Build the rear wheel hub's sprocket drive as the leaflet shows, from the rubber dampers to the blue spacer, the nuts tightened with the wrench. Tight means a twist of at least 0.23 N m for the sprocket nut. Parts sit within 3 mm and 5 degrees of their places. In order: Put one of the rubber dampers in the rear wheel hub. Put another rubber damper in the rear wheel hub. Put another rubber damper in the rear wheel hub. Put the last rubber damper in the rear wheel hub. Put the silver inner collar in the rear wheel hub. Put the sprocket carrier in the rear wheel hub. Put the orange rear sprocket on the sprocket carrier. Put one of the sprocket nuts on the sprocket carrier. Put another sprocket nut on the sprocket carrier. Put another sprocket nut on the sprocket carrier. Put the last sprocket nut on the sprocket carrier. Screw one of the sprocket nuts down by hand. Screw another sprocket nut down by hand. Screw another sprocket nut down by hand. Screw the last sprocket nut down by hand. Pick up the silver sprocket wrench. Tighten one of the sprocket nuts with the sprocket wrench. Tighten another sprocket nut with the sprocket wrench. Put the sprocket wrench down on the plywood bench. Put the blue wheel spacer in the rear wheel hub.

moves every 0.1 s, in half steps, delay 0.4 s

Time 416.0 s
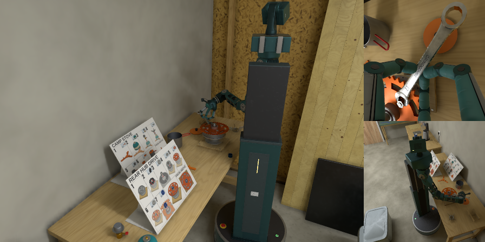C525 R539717719457589487582545537009t500477638i506504635m493504636e609674674

R518502490497510500500
R511498491
R509498495500506500500
R508500501500510500500
R506500501500508500500
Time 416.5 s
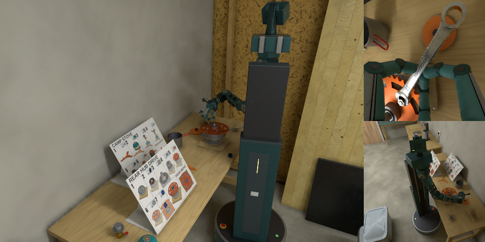C525 R542717718457589488584545531009t500477638i506504635m493504636e612675670

hold
hold
hold
R510500502500514500500
R521500506500526500500
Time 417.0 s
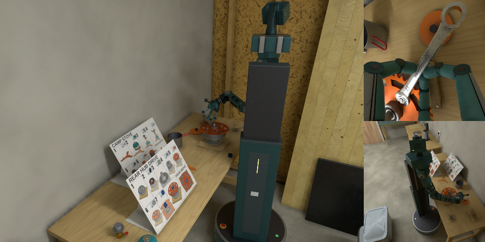C525 R544717717456589491586545526009t500477638i506504635m493504636e614676667

R527498504500532500500
R527498501500530500500
R517500502500518500500
R506500501
hold
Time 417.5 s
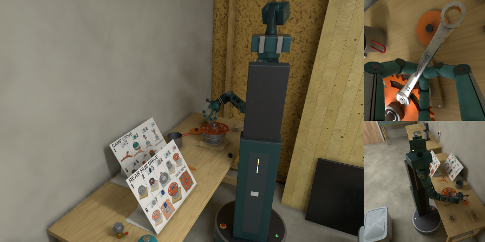C525 R547717718455589496588545515009t500477638i506504635m493504636e617678661

hold
R512500498500514500500
R523500497500528500500
R529500494502532499500
R528498493500532500500
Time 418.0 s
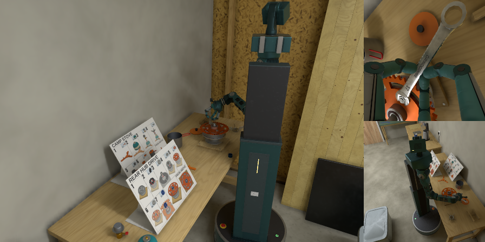C525 R550717718455589501589545505009t500477638i506504635m493504636e619679658

R526500491500532500500
R525500490500530500500
R518498493500518500500
hold
hold
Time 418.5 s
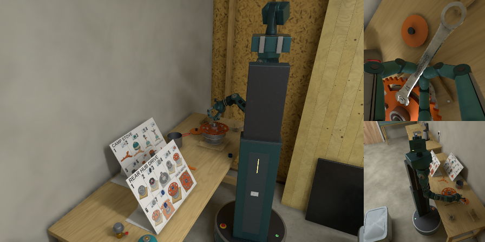C525 R556717717457589513588545482009t500477638i506504635m493504636e624680646

R502500499500500500500
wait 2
R511500494500512500500
R520500489500522500500
R523498487500526500500
R524500485500528500500
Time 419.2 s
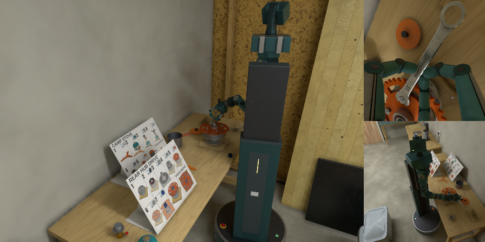C525 R558717716459589518585545472009t500477638i506504635m493504636e626680642

R523500484500528500500
R521500485500524500500
R514500489500514500500
R508500494500506500500
hold
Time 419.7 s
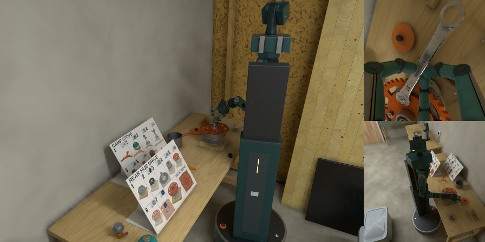C525 R563717714464589526577545455009t500477638i506503635m493504636e631679633

hold
R498500501500488497500
R492500509500478497500
R492500506500484500500
R497498503
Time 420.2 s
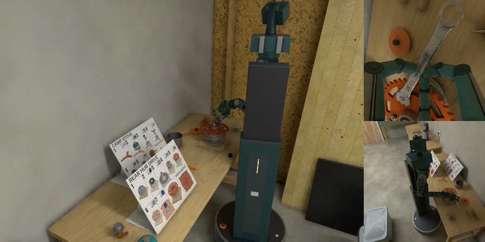C525 R564717713466589529572545448009t500476638i506503635m493504636e633679631

hold
R501498502
R503498510
R507498518
R507498521
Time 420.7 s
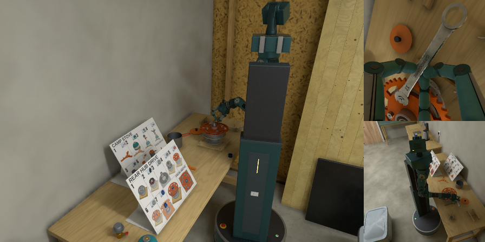C525 R563717714464590526578544455009t500477638i506503635m493504636e631679634

R507498521
R505498512
hold
hold
hold
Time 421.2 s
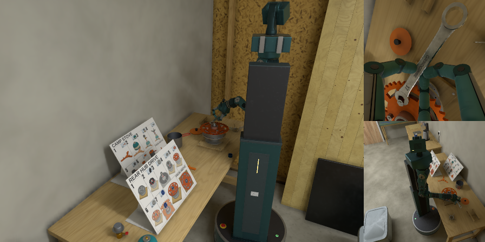C525 R564717718464590526578544455009t500477638i506503635m493504636e629680637

R500488500
R498474501
R493458498501496502500
R485450491505492503500
R470452483511486504500
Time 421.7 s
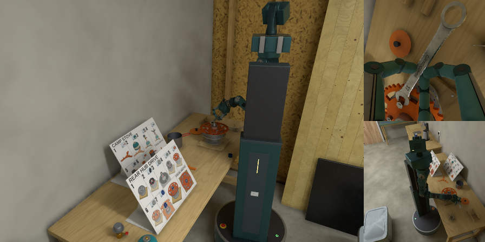C525 R565717718464590526578544456009t500477638i506503635m493504636e628680637

R457462473517480504500
R452470464521476506500
R454476457520476509500
R461474449519474505500
R467472441517472499500
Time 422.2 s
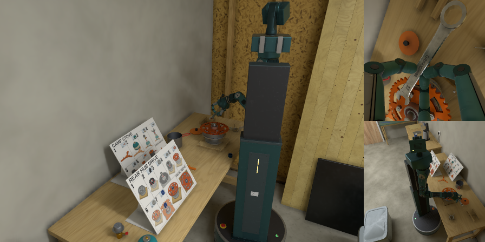C525 R559705716460587528580549465009t500477638i506503635m493504636e629680638

R466478443513472494500
R464486447508472491500
R466494445504472486500
R471500446501474486500
R477498454502480490500
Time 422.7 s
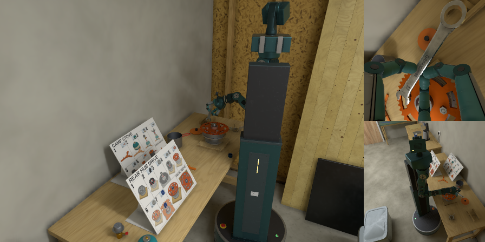C525 R548698703450580532584554495009t500477638i506503635m493504636e633679635

R486494465502486496500
R493496479502492499500
hold
hold
hold
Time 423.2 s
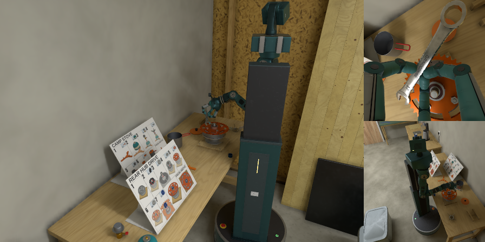C525 R540697689453584526588544516009t500477638i506503635m493504636e632680639

hold
B499500500
B491500497
B476500493
B461500489
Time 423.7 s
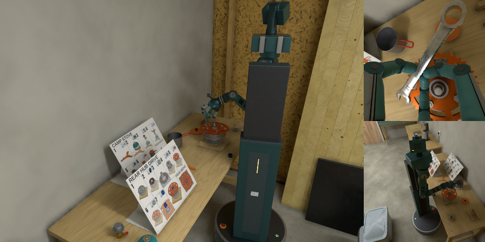C525 R540697687452584525588544518009t500477638i506503635m493504636e632680639

B451501486
R497496487 B447501484
B451501487
B460500490
B474500493
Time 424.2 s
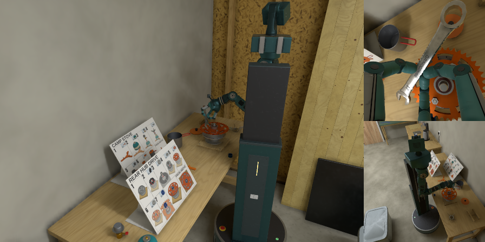C525 R538697679453584525588544516009t500477638i506503635m493504636e628680624

B489500494
B496500486
B495500471
B491500455
R500498494 B490501449
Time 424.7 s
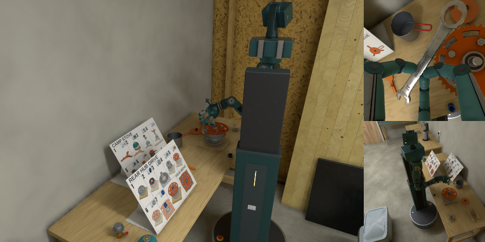C525 R534696659454584528589544513009t500477638i506503635m493504636e623680606

B490501455
B493500470
hold
R501500506
hold
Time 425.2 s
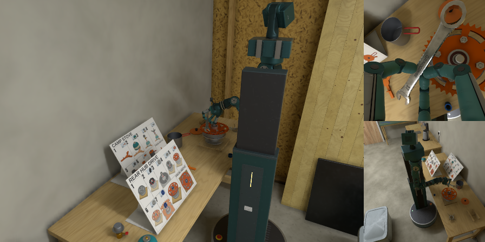C525 R543696667458584534590544500009t500477638i506503635m493504636e623680600

hold
hold
hold
hold
hold
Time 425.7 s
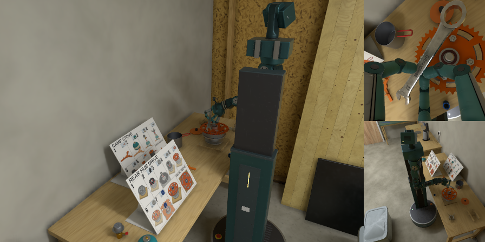C525 R545697668460584535590544497009t500477638i506503635m493504636e623680599

R500498520498494499500
R500494540498486499500
R504482558505480506500
R509474574512476511500
R517484590512474511500
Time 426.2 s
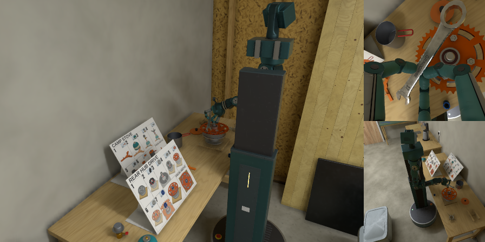C525 R545696668459585535590544498009t500477638i506503635m493504636e622680601

R524496601508472509500
R527506598498470499500
R524510588487472490500
R520512570480476487500
R518514553475478484500
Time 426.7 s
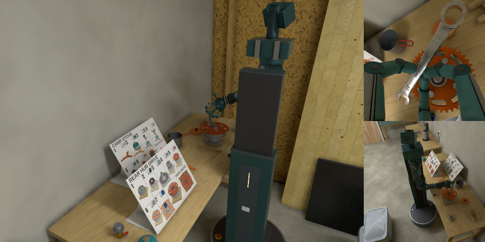C525 R547693688447579530585549520009t500477638i506503635m493504636e613679619

R516530542472480484500
R515548536471484486500
R511570526478488489500
R506580515488494493500
R504568505492498497500
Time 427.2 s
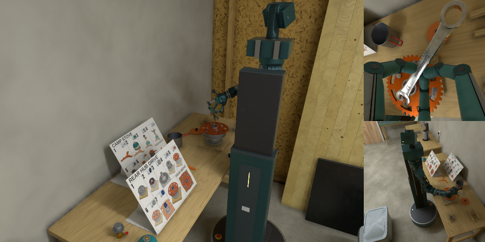C525 R553696707450586504582547533009t500477638i506503635m493504636e609668650

R503546500
R501524498
hold
hold
hold
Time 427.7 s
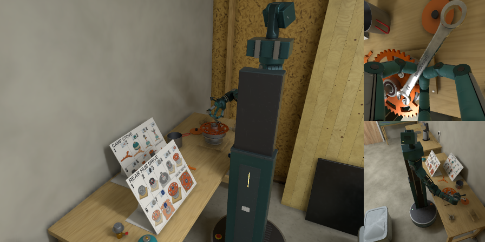C525 R555714712456589486583546532009t500477638i506503635m493504636e607659662

hold
R499500494498496499500
R499500492497492498500
R497498490496492499500
R497500490497494500500
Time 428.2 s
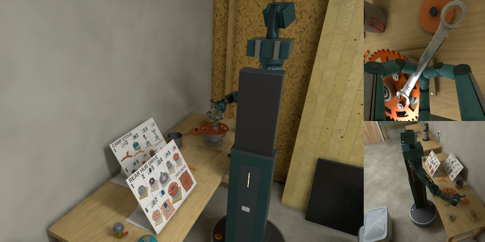C525 R555716712456589487583546532009t500477638i506503635m493504636e607659662

R499500492
R504500491498498499500
R506498495
R508500499500502500500
R514500498500508500500
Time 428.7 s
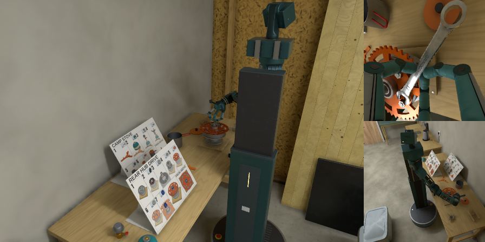C525 R555717709457589482581546536009t500477638i506503635m493504636e606658663

R518500496500512500500
R514500495500510500500
hold
hold
hold
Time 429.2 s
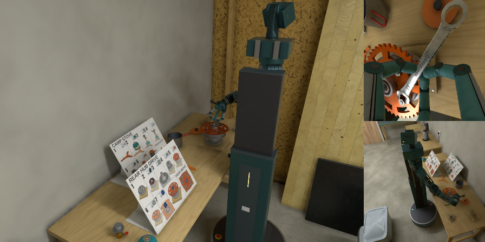C525 R557717709457589484583546532009t500477638i506503635m493504636e608661660

R509500494497506500500
R516500492497510500500
R514500488
R509498492500504500500
R508500496500508500500
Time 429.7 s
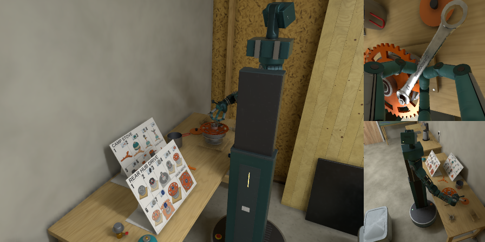C525 R559717709456589485584546528009t500477638i506503635m493504636e609662658

R510498500500510500500
R507500500499506502500
hold
hold
hold
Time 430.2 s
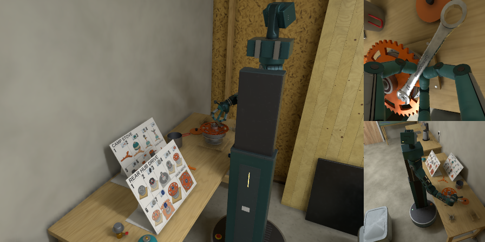C525 R562717707455589488586546522009t500477638i506503635m493504636e611666653

R512498501500514500500
R522498504500528500500
R528498503500532500500
R527498500500530500500
R517498500500520500500
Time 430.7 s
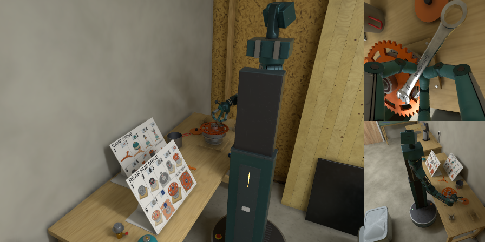C525 R563717707454588490587547517009t500477638i506503635m493504636e612667651

R507500500
hold
hold
R514498501500514500500
R525498496500526500500
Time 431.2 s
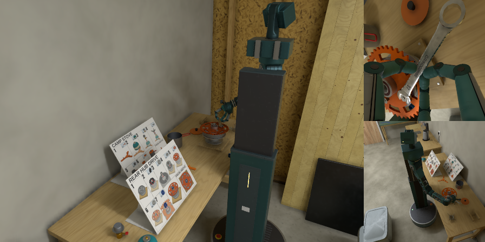C525 R567717707453588499588547499009t500477638i506503635m493504636e615672642

R529498494500532500500
R530500493500532500500
R530500490500532500500
R527500490500530500500
R519500494500520500500
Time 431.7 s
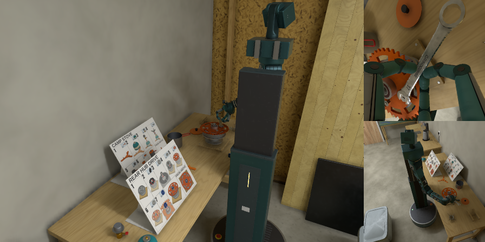C525 R571717707454588506587547485009t500476638i506503635m493504636e616675635

R512500497
hold
hold
R498500503500490500500
R491498506500480500500
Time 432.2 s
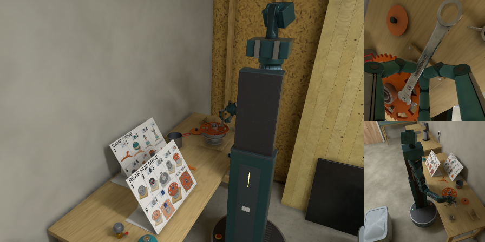C525 R575717706456588516582547468009t500476639i506503635m493504636e617678625

R494498505500484500500
hold
hold
R499498502
R500498510
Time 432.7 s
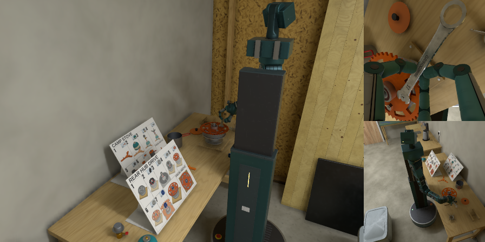C525 R574717707455588512585547475009t500476638i506503635m493504636e617677629

R501498518
R502500524
R502498524
R500498513
R500498503
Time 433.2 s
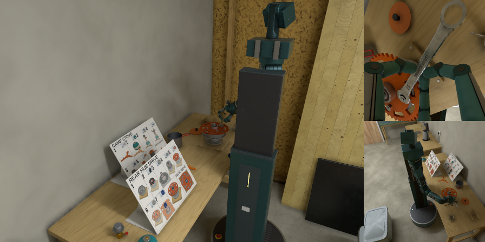C525 R574717709455588512585547476009t500477638i506503635m493504636e617676632

hold
hold
R500488500
R502474501
R506458505507504500500
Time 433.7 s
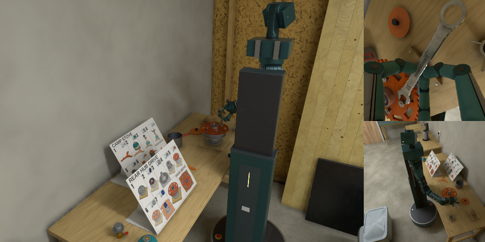C525 R574717712455588512585547476009t500477638i506503635m493504636e617675635

R516446509513510502500
R528444516520516503500
R537450520528520503500
R544456521532522501500
R553460520530522497500
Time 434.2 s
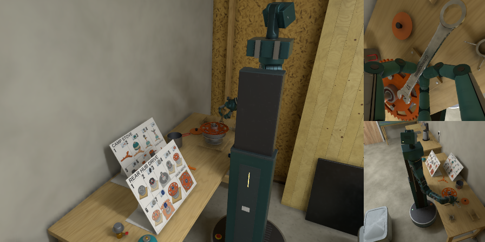C525 R576708713455587518584548475009t500477638i506503635m493504636e617676633

R564458518524524491500
R574454521519526484500
R581448526512526481500
R583446532503526480500
R580446537497526478500
